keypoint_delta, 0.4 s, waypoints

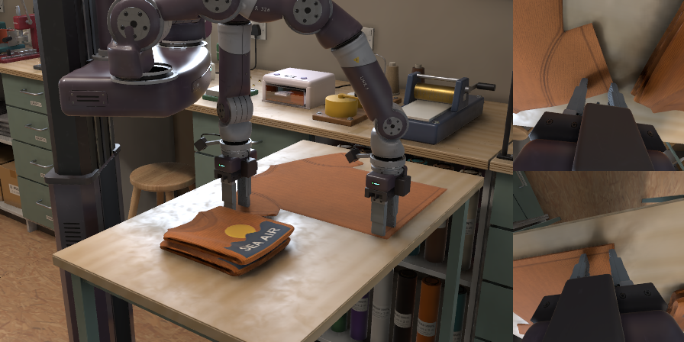R 260 562 1180, 1 100 0, -60 1 -80, 39. L -48 563 1295, 0 100 0, -60 0 -80, 41. Base. Camera 578, 0 35 94, 100 1 0

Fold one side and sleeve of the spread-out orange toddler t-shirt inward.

R500503500 L500502500500500500500500500 B500500500
